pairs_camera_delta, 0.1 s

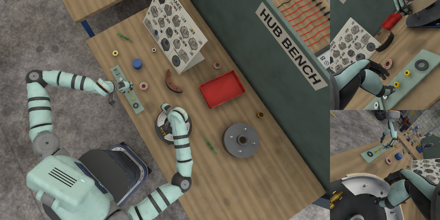R 10 15 1159, 7 31 95, -51 -81 30, 32, tips 13 16 104, 20 61 105, 6 61 106. L -216 -114 1219, 0 19 98, -86 51 -10, 26, tips 13 -20 105, 20 -59 106, 5 -59 106. Base. Camera 1235, 0 -19 -98

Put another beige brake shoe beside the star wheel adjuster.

R: position x=-1 y=+0 z=+5 rotation rx=+0.1 ry=+0.1 rz=+0.1 grip=-15 thumb thumb_x=+1 thumb_y=+10 thumb_z=-2 index index_x=-1 index_y=-5 index_z=-1 middle middle_x=+0 middle_y=-5 middle_z=-1 | L: position x=+0 y=+0 z=+0 grip=-1 thumb thumb_x=+0 thumb_y=+0 thumb_z=+0 index index_x=+0 index_y=+0 index_z=+0 middle middle_x=+0 middle_y=+0 middle_z=+0 | base forward=+0 left=+0 turn_left=+0.0
